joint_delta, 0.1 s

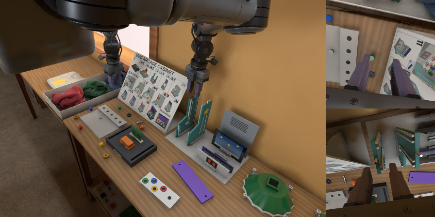R joints 82 16 -108 72 -68 -1 -32, 535 -98 245, 0 1 -100, 0 -100 -1, 32. L joints 50 55 -84 92 -62 -22 30, 404 333 142, 0 -1 -100, 100 0 0, 38. Torso joints 710. Base. Camera -122 -534 728, 58 55 -60, 71 -70 6

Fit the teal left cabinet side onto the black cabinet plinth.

R473476485457520492485500 L500499500500500500500500 B500500500
